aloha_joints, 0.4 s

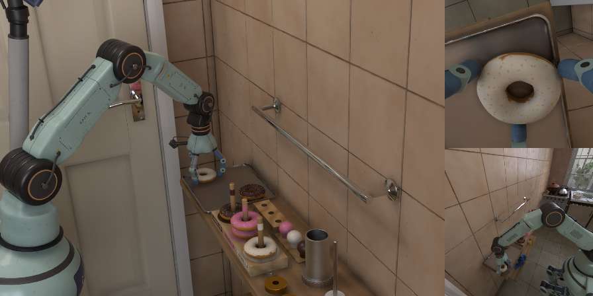R joints -36 39 85 -6 48 -13, 433 344 23, -2 3 -100, 60 80 1, 85, tips 0 -50 147, 44 25 146, -44 26 147. Torso joints 189. Base. Camera 233 -1442 903, 14 90 -40, 98 -18 -7
[-0.629, 0.677, 1.482, -0.101, 0.831, -0.234, 0.60, 0.000, -0.050, 0.147, 0.044, 0.025, 0.146, -0.044, 0.026, 0.147, 0.189, 0.000, 0.000, 0.000]

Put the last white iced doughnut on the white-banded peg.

[-0.630, 0.667, 1.481, -0.101, 0.841, -0.234, 0.47, 0.000, -0.046, 0.147, 0.039, 0.022, 0.147, -0.039, 0.023, 0.147, 0.189, 0.000, 0.000, 0.000]
